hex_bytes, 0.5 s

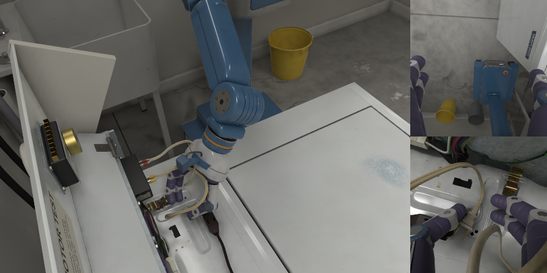R -94 607 386, -48 82 -31, -68 -12 72, 31, tips 0 -25 146, 12 23 146, -12 23 147. L 584 429 742, 1 100 0, -90 0 -44, 126, tips 0 75 145, 12 -74 147, -12 -74 147. Camera 628, -6 73 68, 100 9 0

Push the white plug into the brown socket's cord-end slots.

7918997DA7828A771DC1F800800800800800800800800800800800800800800800000800800800800800800800800800
